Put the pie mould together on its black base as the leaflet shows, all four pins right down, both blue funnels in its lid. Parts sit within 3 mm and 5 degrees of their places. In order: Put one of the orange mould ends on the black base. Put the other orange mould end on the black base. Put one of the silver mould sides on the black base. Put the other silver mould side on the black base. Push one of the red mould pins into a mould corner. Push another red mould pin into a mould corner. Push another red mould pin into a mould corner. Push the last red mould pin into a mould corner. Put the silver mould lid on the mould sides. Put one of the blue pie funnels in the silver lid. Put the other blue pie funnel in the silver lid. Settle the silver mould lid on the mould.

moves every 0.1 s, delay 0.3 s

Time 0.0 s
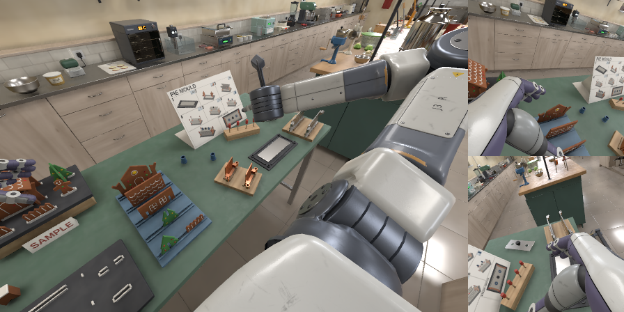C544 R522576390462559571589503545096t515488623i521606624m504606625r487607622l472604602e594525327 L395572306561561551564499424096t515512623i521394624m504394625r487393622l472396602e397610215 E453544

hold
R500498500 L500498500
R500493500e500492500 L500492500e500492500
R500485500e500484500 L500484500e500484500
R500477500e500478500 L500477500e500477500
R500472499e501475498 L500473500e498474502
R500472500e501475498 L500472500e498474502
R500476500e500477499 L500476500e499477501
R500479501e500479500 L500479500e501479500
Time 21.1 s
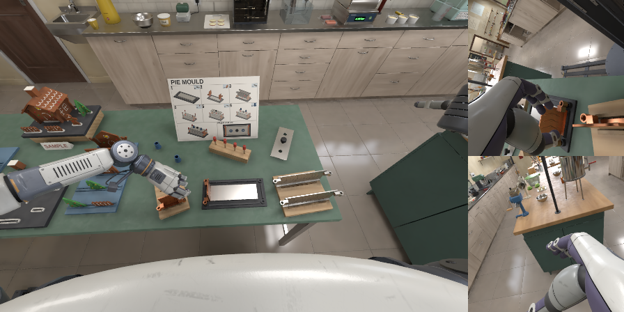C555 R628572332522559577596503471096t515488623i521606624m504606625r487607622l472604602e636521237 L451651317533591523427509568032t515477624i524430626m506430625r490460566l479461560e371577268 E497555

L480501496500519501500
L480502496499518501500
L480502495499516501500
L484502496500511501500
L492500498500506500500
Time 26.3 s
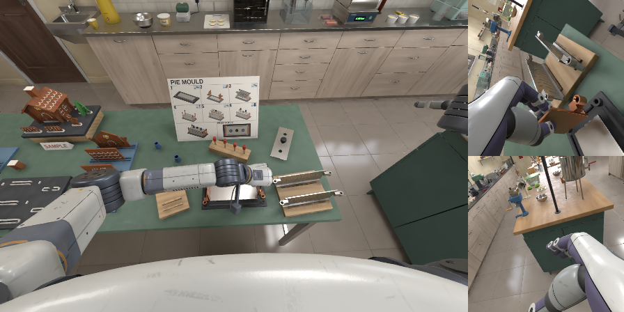C555 R628572332522560577596503471096t515488623i521606624m504606625r487607622l472604602e636521237 L525657327508592538400509499000t515462624i524449626m506447625r490458556l478458551e417603294 E497555

hold
L500501499501497498500
L500502498501494496500
L499502497501494495500
L499501499501496496500
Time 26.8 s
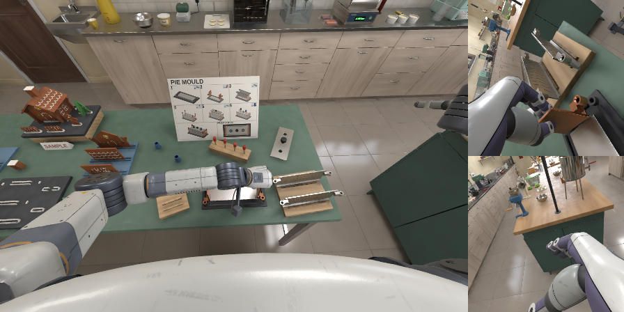C555 R628572332522560577596503471096t515488623i521606624m504606625r487607622l472604602e636521237 L526659327508592539400509499000t515462624i524449626m507447625r490458556l478458551e418606293 E497555

L500504499
L501507500
L501510500
L500509500
L500506499500499500500
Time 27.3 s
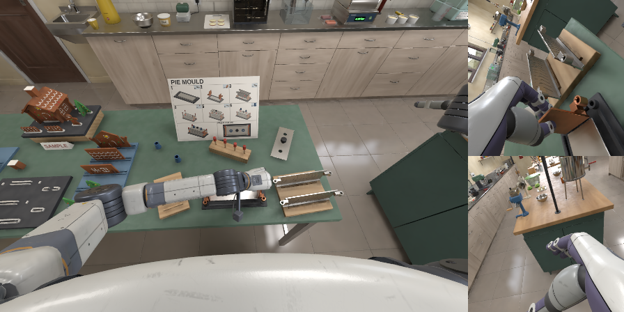C555 R628572332522559577596503471096t515488623i521606624m504606625r487607622l472604602e636521237 L526661326511591541402515492000t515462624i524449626m507447625r490458556l478458551e417611287 E497555

hold
hold
Lt504481493m499508496
hold
Lt502490497i498506498m499504498
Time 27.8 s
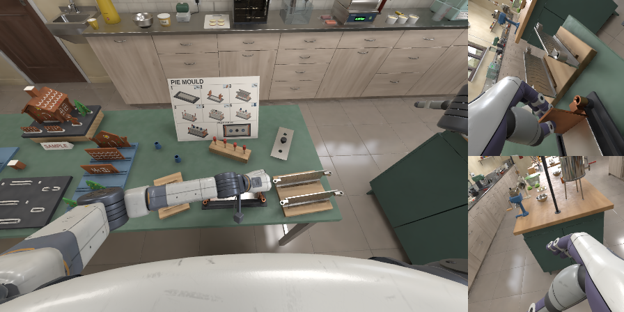C555 R628572332522559577596503471096t515488623i521606624m504606625r487607622l472604602e636521238 L526664326510591541402515491000t515462624i524449626m507447625r490458556l478458551e418612286 E497555

Lt499500500i500500501m501500500
Lt500502500i500498500m500498500
Lt500504500i500494501m500496500
Lt500510500i501485501m500489500r500501502l500501501
Lt500515500i500483499m500484500r500503503l500501504
Lt500510500m500488500r500501506l500501503
L500500500i499494499r500501504l501501505
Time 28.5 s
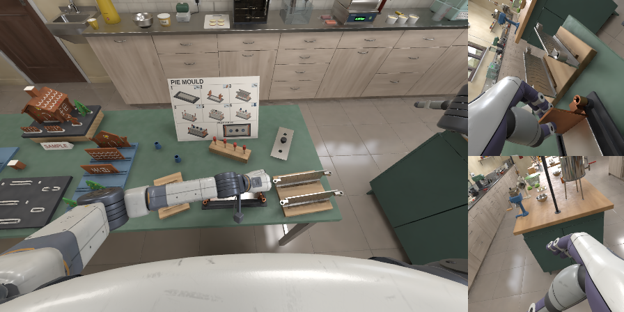C555 R628572332522560577596503471096t515488623i521606624m504606625r487607622l472604602e636521238 L526664326510591541402515491004t514464624i524446626m506444625r490458556l478458551e418612286 E497555

Lr500500503l501501504
Lr500500502l501501504
L500496500r500500502l500500502
L500489500r500500502
L499479500r500500502l500500501
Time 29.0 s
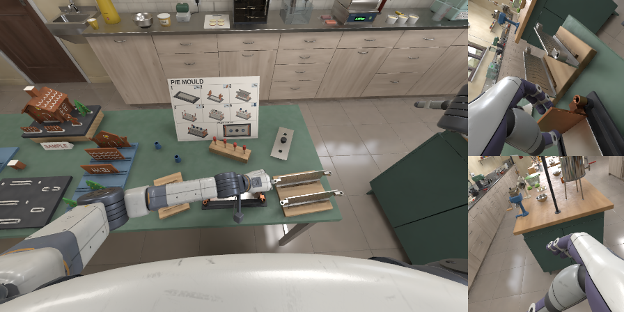C555 R628572332522560577596503471096t515488623i521606624m504606625r487607622l472604602e636521237 L526664326510591541402515491032t514477624i524430625m506430625r490460562l478460556e418612286 E497555

L496469500r500500502
L484467499497499499500
L467471498494497498500
L452478497491494497500
L445483497489493495500
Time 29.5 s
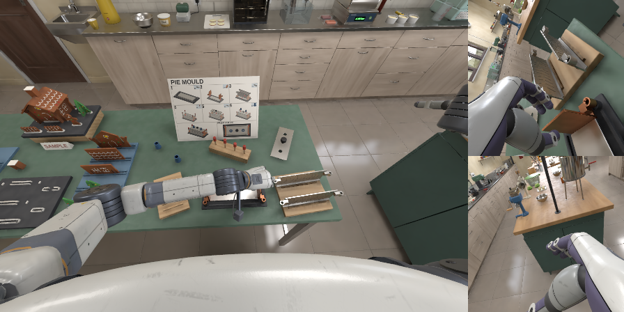C555 R628572332522560577596503471096t515488623i521606624m504606625r487607622l472604602e636521237 L525656326510591541402515491033t515477624i524429625m506429625r490460565l479461560e416610287 E497555

L443487497488493494500
L443489497487492494500
L444489497486492493500
L444489497486491493500
L444490497486491492500e459461473
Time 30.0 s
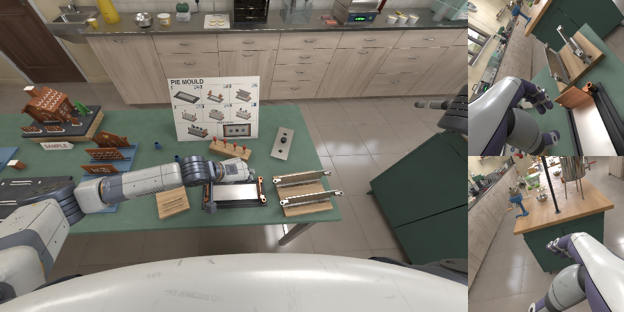C555 R628572332522560577596503471096t515488623i521606624m504606625r487607622l472604602e636521237 L506646324513595530404519481033t515477624i524429625m506429625r490460566l479461560e395600282 E497555

L443490497486491492500
L442490497487491491500
L444491496487492491500
L444491496488492491500
L444491496488492491500
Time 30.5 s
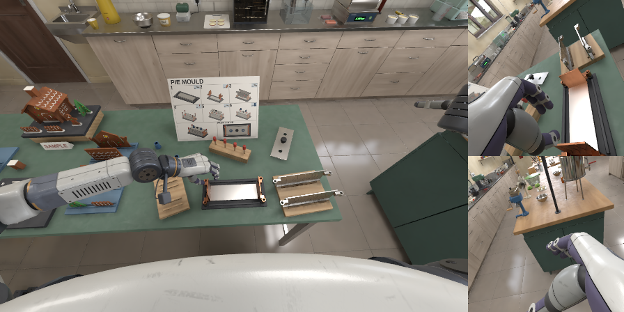C555 R628572332522560577596503471096t515488623i521606624m504606625r487607622l472604602e636521237 L474640322523597508412524460033t515477624i524429625m506429625r490460566l479461560e373581269 E497555

L444491496489492491500
L447491496491494492500
L454491497493495493500
L463493497495496495500
L477496498497498497500
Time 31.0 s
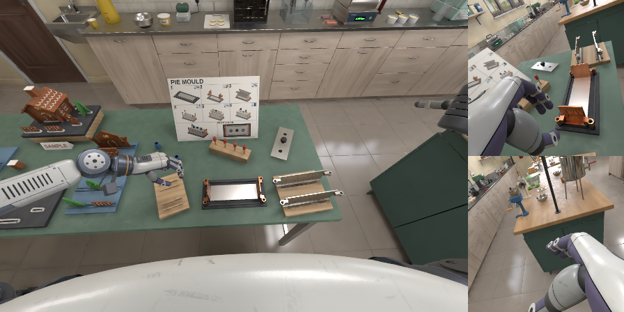C555 R628572332522559577596503471096t515488623i521606624m504606625r487607622l472604602e636521237 L446635319538592493423527443033t515477624i524429625m506429625r490460566l479461560e362570250 E497555

L490498499
hold
L500500500
hold
hold
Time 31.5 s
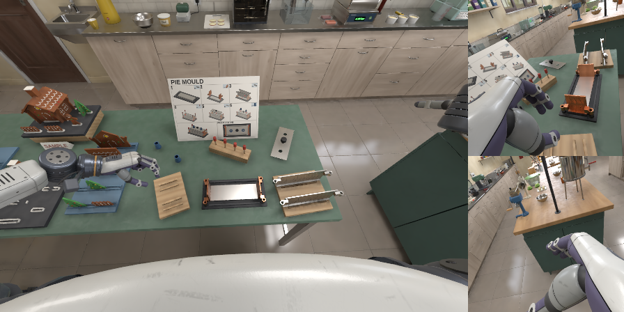C555 R628572332522559577596503471096t515488623i521606624m504606625r487607622l472604602e636521237 L431632318545588489429529436033t515477624i524429625m506429625r490460566l479461560e360564242 E497555

Rr500499500
Ri501500500m501500500r500480501l501492504
Ri502500500m502500500r501448487l503463506
Ri502500500r502438457l507439486
Rr502459447l506448460
Rl504474456
Rr501499488l500497475
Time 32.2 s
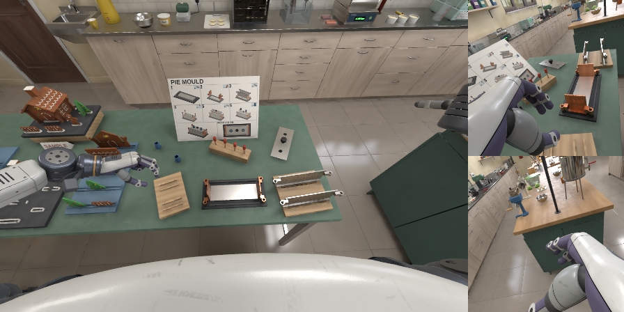C555 R628572332522560577596503471096t515488623i522605624m505606625r488581621l473591608e636521237 L430632318545588489428528436033t515477624i524429625m506429625r490460566l479461560e360564242 E497555

Rr501500498l501500492
Rr500500498l501500498
R499501500500500501500r500501496l500500496
R497505501499499503500r500500498l500500498
R494510502499499506500r500500499l500500498
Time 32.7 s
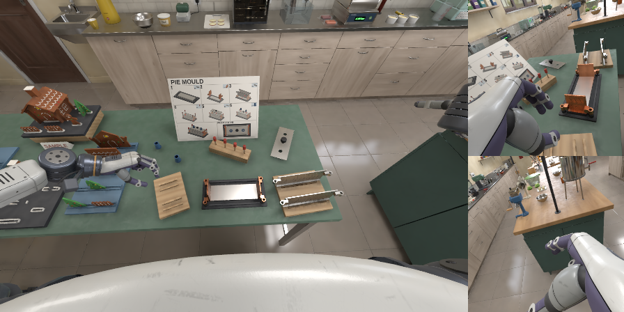C555 R628572332522560577596503471096t515488623i523606624m506606625r490540569l479539564e636521237 L430632318545588489428528436033t515477624i524429625m506429625r490460566l479461560e360564242 E497555

R491515503498498509500l500500499e502505502
R487520504497498512500e502504504
R482524504497498515500e502506506
R476528504496498519500e503509507
R471530504496497523500e503512506
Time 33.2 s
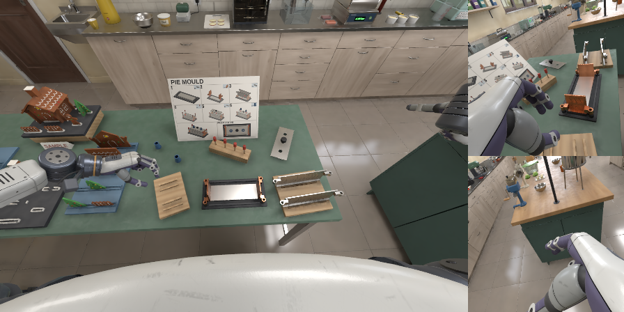C555 R625577333514563576595512472096t515488623i523606624m506606625r490540567l479539560e637523238 L430632318545588489428528436033t515477624i524429625m506429625r490460566l479461560e360564242 E497555

R466531504496497526500e504513505
R460531504496497529500e504516506
R454528504496498532500e504517507
R449524504496500535500e504519508
R445519504497502538500e504521507
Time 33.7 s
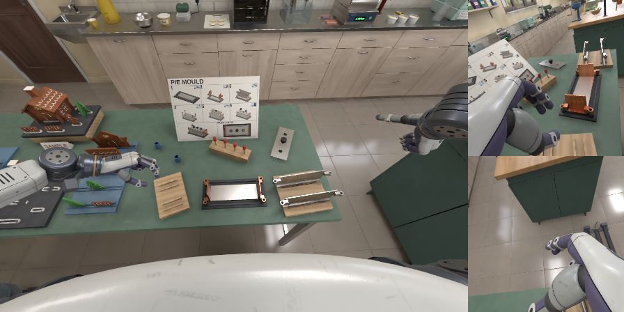C555 R610591335486568572586545474096t515488623i523606624m506606625r490540567l479539560e638528241 L430632318545588489428528436033t515477624i524429625m506429625r490460566l479461560e360564242 E497555

R442512505497503541500e503521507
R442504507497505544500e503524506
R444495510497508545500e502523507
R449486514498511547500
R456479518497514548500
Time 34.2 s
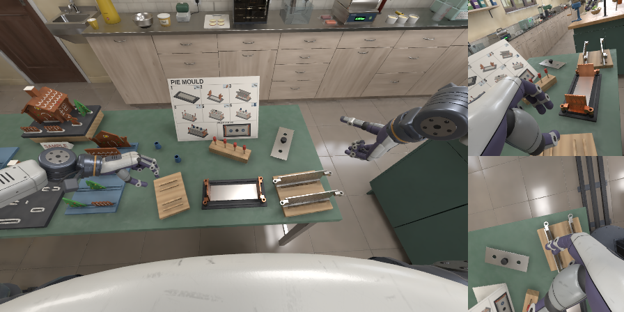C555 R582600337449550570541586469096t515488623i523606624m506606625r490540567l479539560e640539245 L430632318545588489428528436033t515477624i524429625m506429625r490460566l479461560e360564242 E497555

R466472523496517549500
R478470527495520548500e499531503
R491470532494524549500e498532502
R505474534492526548500e496535501
R518479535489528548500e495533500
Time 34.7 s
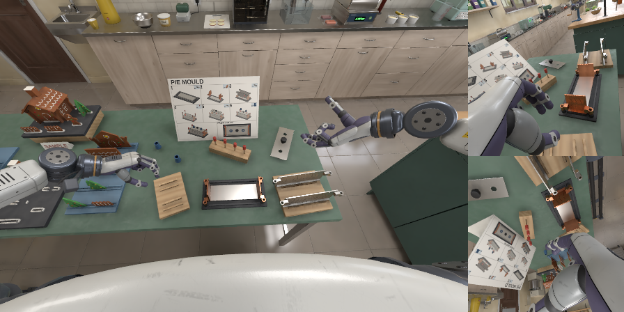C555 R560591345441511580467588464096t515488623i523606624m506606625r490540567l479539560e641552248 L430632318545588489428528436033t515477624i524429625m506429625r490460566l479461560e360564242 E497555

R526486533487529547500e494534499
R531492529486528545500e492536498
R533499524485527544500e490538496
R535509519482527543500e489537495
R535521513480526542500
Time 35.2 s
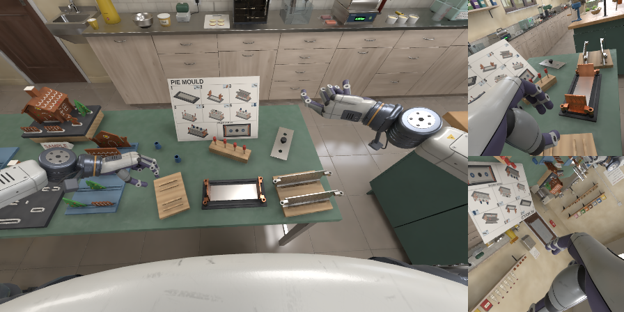C555 R566578362485493599404525487096t515488623i523606624m506606625r490540567l479539560e639568248 L430632318545588489428528436033t515477624i524429625m506429625r490460566l479461560e360564242 E497555

R532532507477523540500e487535493
R528540501476521538500e486532492
R521545495474519536500e485530491
R513549489473517534500e484529491
R505549484473514532500e484527491
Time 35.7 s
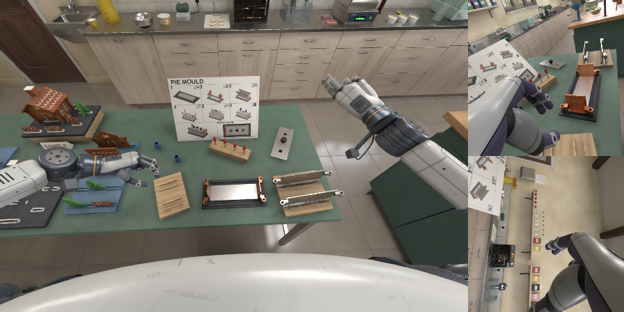C555 R586588371524536590421454540096t515488623i523606624m506606625r490540567l479539560e633585246 L430632318545588489428528436033t515477624i524429625m506429625r490460566l479461560e360564242 E497555

R498548479474511530500e484525490
R492544476474509528500e485522490
R488539475475507526500e485520491
R484533474477505525500e486518492
R481528474480503523500e487516491
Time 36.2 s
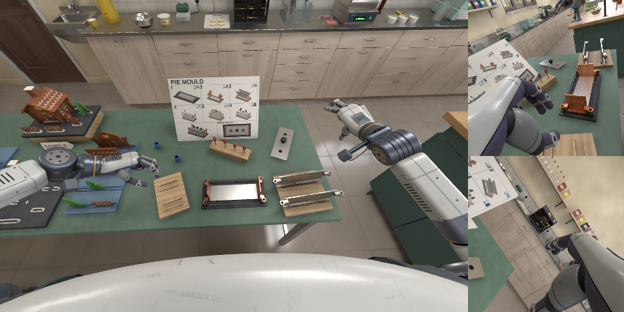C555 R589615362509582557466449579096t515488623i523606624m506606625r490540567l479539560e626599241 L430632318545588489428528436033t515477624i524429625m506429625r490460566l479461560e360564242 E497555

R480523474481501521500e488514492
R481518476483500518500e488512493
R483513478486499516500e490510494
R484510481488499514500e491508494
R486507484490499512500e493507496
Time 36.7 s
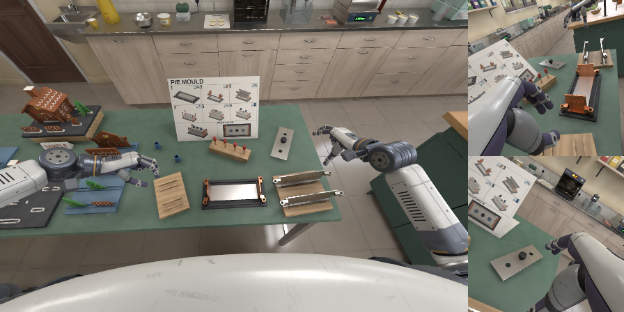C555 R579630348474594523487473595096t515488623i523606624m506606625r490540567l479539560e619608236 L430632318545588489428528436033t515477624i524429625m506429625r490460566l479461560e360564242 E497555

R489504487492499509500e494505497
R492503490494499507500e496504498
R495501494496499504500e497502499
hold
hold
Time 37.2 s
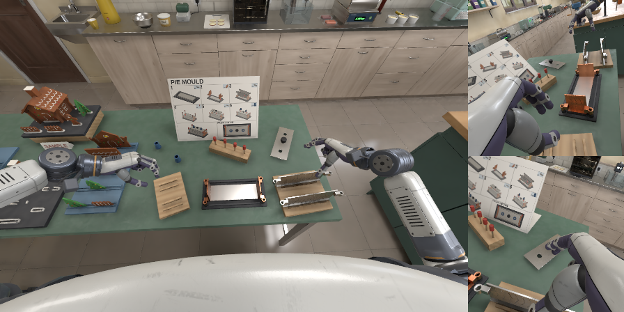C555 R571634338454589505490489599096t515488623i523606624m506606625r490540567l479539560e614613233 L430632318545588489428528436033t515477624i524429625m506429625r490460566l479461560e360564242 E497555

R500500500
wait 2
R500507500t500506501i500490501m500493500
R500515500t500512501i500485501m500488500
R500524500t500514501i501487500m500488500
R500529500t500513500i501489500m500488500
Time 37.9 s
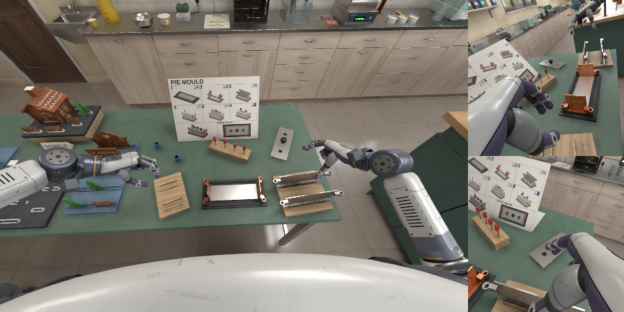C555 R570634337452588503489491599096t515488623i523606624m506606625r490540567l479539560e613613233 L430632318545588489428528436033t515477624i524429625m506429625r490460566l479461560e360564242 E497555

R500535500t500512500i500488500m500488500
R500538500t500513500i500487500m500488500
R500535500501500500500t500513500i500488500m500488500
R500530500t500511500i500488500m500488500
R500523500t500509500i500493500m501488500
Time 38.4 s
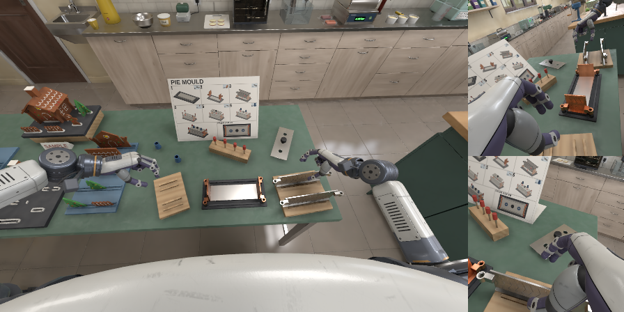C555 R570649337452588503489491599061t515508624i524582625m506586625r490540567l479539560e610616231 L430632318545588489428528436033t515477624i524429625m506429625r490460566l479461560e360564242 E497555

R500517500500500500500t500509500i500495500m501493500
R500509500t500503500i500497500m500495500
Rt500503500m500496500
Rt500503499i500498499m500497499l500500499
Rt501512497i499494498m500494498r500501498l500501498
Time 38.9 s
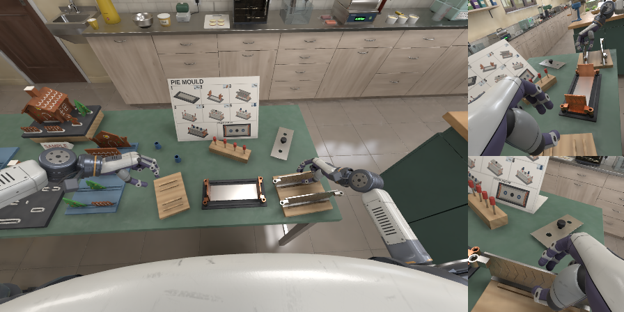C555 R570661337452587504489490599029t515524624i524568625m507570625r490540566l479539560e606619230 L430632318545588489428528436033t515477624i524429625m506429625r490460566l479461560e360564242 E497555

Rt502519495i499490498m499491497r500500497l501500497
Rt501513497i499493499m499494498r500500497l501501497
Rt501510497i499494499m500495498r500500497
Rt500507498i500496499m500496499r500500497l501500498
Rt500508497i500496499m500496499r500500497l500500498
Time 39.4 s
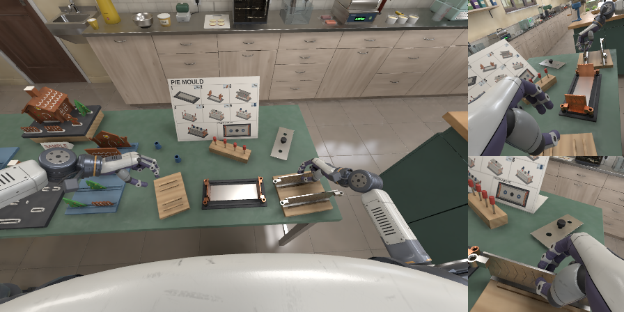C555 R570661337452588504489490599006t516539621i523559624m506560623r490540563l479539558e606619230 L430632318545588489428528436033t515477624i524429625m506429625r490460566l479461560e360564242 E497555

Ri500495499m500496499r500500497l500500498
Rt501509497i499495499m500496499l500500498
R500496500m500495499r500501497l500501498
R500488500t501510497i499494498l500501498
R498475500t500507498i499494499m500496499l500501498
R495463499t501510496i499494498m500495498r499501499
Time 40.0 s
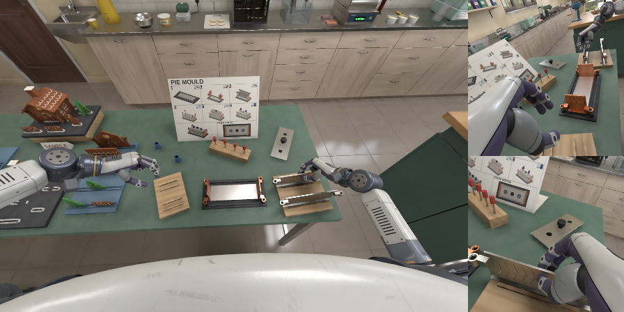C555 R570661337452588503489490599000t516541621i523556624m506557622r490540559l479540554e606619230 L430632318545588489428528436033t515477624i524429625m506429625r490460566l479461560e360564242 E497555

R486457494500501501500t501511496l500501499e504497498
R474456489t502513495i499493498m499494498r500501499
R462464484500501502500r500502499
R455475481500502501500
R449485478499502502500t502513495i499492497m500493497
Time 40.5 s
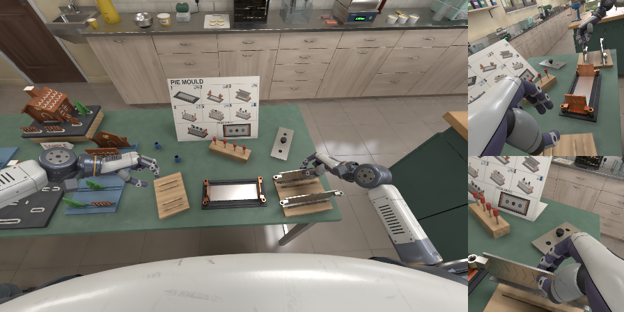C555 R569651337452588504489490599000t516541622i523555624m506556623r490542557l478541551e608617230 L430632318545588489428528436033t515477624i524429625m506429625r490460566l479461560e360564242 E497555

R446492477499502502500t502514495
R446496478500502502500e463520489
R447498478500503502500
R447499477
R447500477499502502500
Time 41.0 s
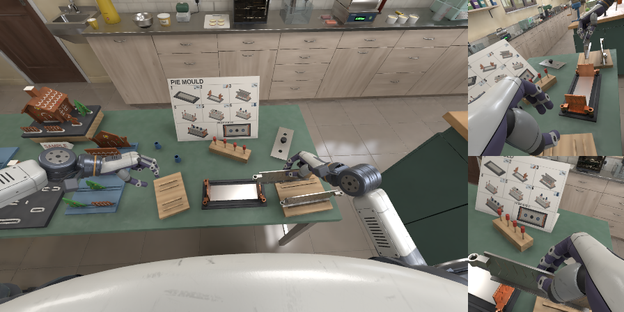C555 R548637328450587504493491599000t516541622i523555625m506555624r490543556l478542551e600622226 L430632318545588489428528436033t515477624i524429625m506429625r490460566l479461560e360564242 E497555

R448504478500502502500
R449509478500502502500e461506481
R455517480500502501500e481501486
R463525484e496498491
R476529489500501501500e500497491
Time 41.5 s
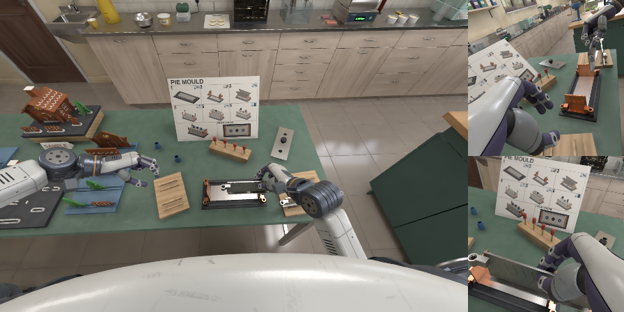C555 R518637315447585507498491600000t516541623i523555625m506555624r490543556l478542551e578630219 L430632318545588489428528436033t515477624i524429625m506429625r490460566l479461560e360564242 E497555

R488526494e499497491
R496518497t502515494i499491497m499493497
R499508499
hold
hold
